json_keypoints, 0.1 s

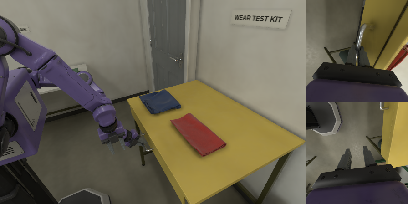R 413 -209 976, 7 0 -100, 100 0 7, 38. L 572 -35 764, 67 0 -75, 75 0 67, 12. Base. Camera 395 -724 1502, 31 79 -53, 91 -40 -8
{"right": {"points": [404.4, -208.0, 1096.2, 383.7, -208.5, 974.5, 441.4, -208.5, 978.4]}, "left": {"points": [492.4, -34.5, 853.9, 584.2, -34.7, 775.0, 560.5, -34.8, 753.9]}, "base": [0.0, 0.0, 0.000]}

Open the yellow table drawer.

{"right": {"points": [404.1, -207.9, 1096.4, 383.5, -208.3, 974.7, 441.1, -208.4, 978.6]}, "left": {"points": [479.4, -35.0, 853.0, 566.6, -35.2, 770.0, 551.6, -35.2, 756.7]}}
